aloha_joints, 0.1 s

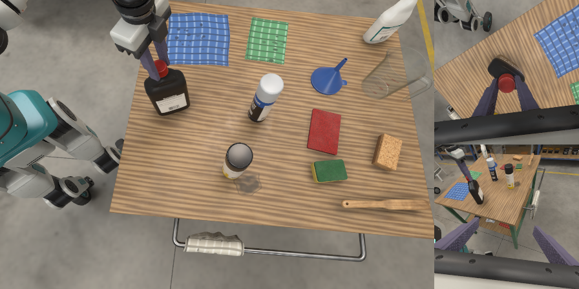R joints 79 37 -31 127 -78 90 36, 342 -34 1220, 21 72 -66, 85 -47 -24, 128. L joints 66 108 -46 113 -75 106 -146, 268 505 1078, 1 0 -100, -40 92 0, 39. Torso joints 376. Camera 616 382 1566, -20 20 -96, 65 76 3
[1.154, 1.880, -0.804, 1.979, -1.302, 1.847, -2.550, 0.30, 1.378, 0.643, -0.537, 2.220, -1.361, 1.571, 0.626, 1.00, 0.376]

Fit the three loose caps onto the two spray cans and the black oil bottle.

[1.151, 1.868, -0.787, 1.987, -1.297, 1.866, -2.529, 0.56, 1.380, 0.644, -0.534, 2.218, -1.358, 1.572, 0.626, 1.00, 0.375]
